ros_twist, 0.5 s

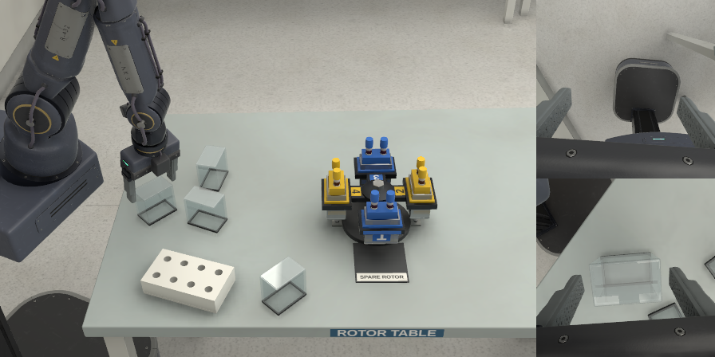R 155 -335 78, 9 21 -97, 93 -37 0, 88. L 434 186 362, 0 0 -100, 0 -100 0, 110. Base. Camera -719 -1106 1015, 67 38 -64, 45 -89 -5

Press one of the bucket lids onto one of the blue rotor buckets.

right_twist: {linear: {x: 0.000, y: 0.001, z: -0.048}, angular: {x: 0.00, y: 0.00, z: 0.00}}
right_gripper: {position: 0.088}
left_twist: {linear: {x: 0.000, y: -0.001, z: 0.000}, angular: {x: 0.00, y: 0.00, z: 0.00}}
left_gripper: {position: 0.110}
cmd_vel: {linear: {x: 0.000, y: 0.000}, angular: {z: 0.000}}
